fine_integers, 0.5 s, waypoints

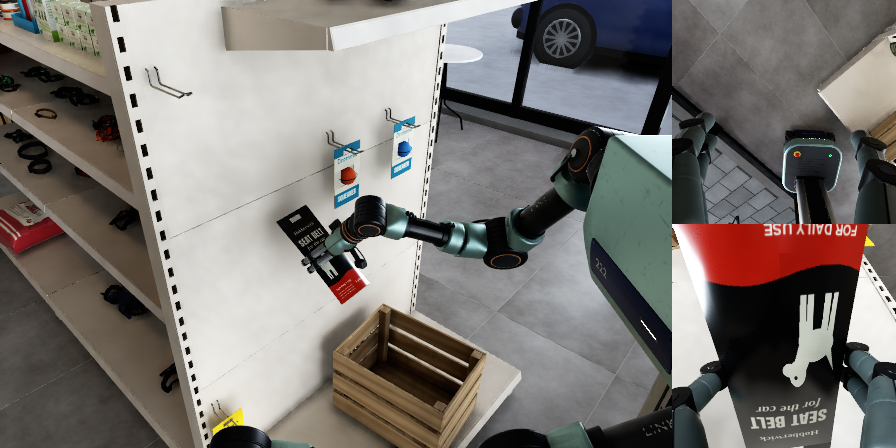R 570 -478 748, 44 -45 -78, 69 72 -2, 84, tips 0 -53 145, 12 47 146, -12 49 146. L 657 237 754, 0 0 -100, 0 -100 0, 126, tips 0 75 145, 12 -74 147, -12 -74 147. Camera 562 550 1494, -2 -85 -53, -100 2 0
56994,-47843,74750,9241,23172,-3563,8424,0,-5343,14484,1151,4697,14638,-1152,4885,14627,65693,23735,75375,-31403,5,41,12610,0,7516,14544,1151,-7410,14652,-1152,-7410,14652

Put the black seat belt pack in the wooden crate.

48889,-52746,66273,10698,25204,-3024,6910,0,-4303,14558,1152,3891,14671,-1152,3938,14663,65713,23781,75359,-31402,5,26,12610,0,7516,14544,1151,-7410,14652,-1152,-7410,14652
